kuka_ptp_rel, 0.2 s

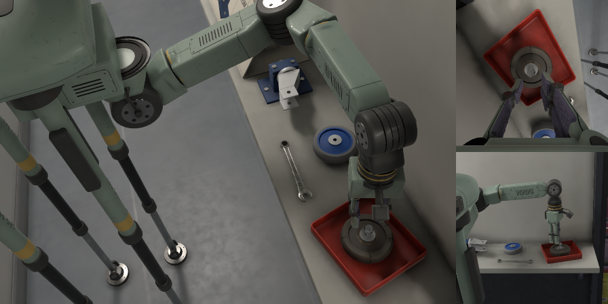R joints -2 108 86 92 72 93 19, 600 -382 86, 1 0 -100, -94 34 -1, 34. Torso joints 619. Camera 333 -761 863, 5 62 -78, 96 -25 -13

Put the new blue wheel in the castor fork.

PTP_REL {A1 -6.82, A2 -0.39, A3 -1.15, A4 5.82, A5 0.03, A6 -0.62, A7 0.99}
GRIP(70.4)
